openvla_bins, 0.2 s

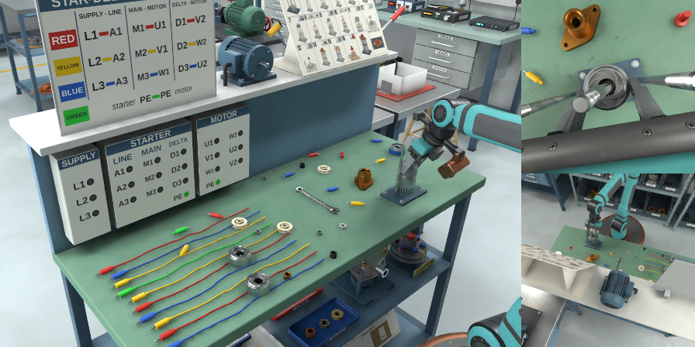R 456 -21 1518, -29 63 72, 76 -30 57, 57. Base. Camera 811, 2 -87 -48

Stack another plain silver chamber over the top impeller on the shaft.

127 132 131 128 128 128 118 128 128 128
